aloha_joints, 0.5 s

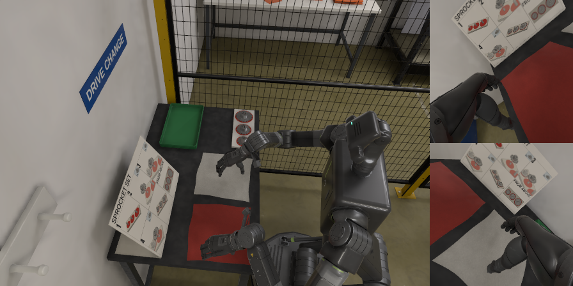R joints 46 26 -39 118 34 -97 34, 463 -93 944, 0 0 -100, 94 33 0, 91, tips 15 -6 124, 21 99 125, 4 100 125, -12 100 122, -28 100 105. L joints 32 52 -26 130 37 -95 51, 428 272 936, 1 0 -100, -99 -14 -1, 89, tips 15 5 124, 21 -99 125, 4 -99 126, -12 -100 122, -28 -99 104. Torso joints 294. Base. Camera 335 728 2073, 16 -65 -75, -97 -26 1
[0.552, 0.912, -0.449, 2.261, 0.643, -1.662, 0.895, 0.93, 0.015, 0.005, 0.124, 0.021, -0.099, 0.125, 0.004, -0.099, 0.126, -0.012, -0.100, 0.122, -0.028, -0.099, 0.104, 0.798, 0.454, -0.687, 2.068, 0.592, -1.698, 0.590, 0.94, 0.015, -0.006, 0.124, 0.021, 0.099, 0.125, 0.004, 0.100, 0.125, -0.012, 0.100, 0.122, -0.028, 0.100, 0.105, 0.294, 0.000, 0.000, 0.000]

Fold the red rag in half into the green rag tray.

[0.492, 0.859, -0.515, 2.250, 0.502, -1.646, 0.968, 0.93, 0.015, 0.006, 0.124, 0.021, -0.099, 0.126, 0.004, -0.099, 0.126, -0.012, -0.100, 0.122, -0.028, -0.100, 0.105, 0.954, 0.174, -0.972, 1.873, 0.409, -1.741, 0.882, 0.94, 0.015, -0.006, 0.124, 0.021, 0.099, 0.125, 0.004, 0.100, 0.125, -0.012, 0.100, 0.122, -0.028, 0.100, 0.105, 0.293, 0.000, 0.000, 0.000]
